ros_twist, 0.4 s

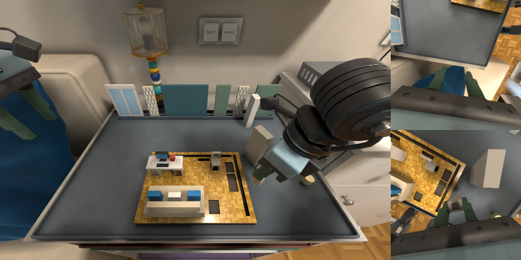R 388 -157 96, 14 13 -98, 65 -76 -1, 30. L 435 321 197, 1 -1 -100, -100 5 -1, 45. Base. Head 0 45. Camera 223 0 391, 71 0 -71, 0 -100 0

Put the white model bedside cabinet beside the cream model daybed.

right_twist: {linear: {x: -0.029, y: 0.049, z: -0.002}, angular: {x: 0.00, y: 0.04, z: 1.58}}
right_gripper: {position: 0.026}
left_twist: {linear: {x: 0.000, y: 0.000, z: 0.000}, angular: {x: 0.00, y: 0.00, z: 0.00}}
left_gripper: {position: 0.045}
cmd_vel: {linear: {x: 0.000, y: 0.000}, angular: {z: 0.000}}
head: {pan: 0.00, tilt: 0.00}
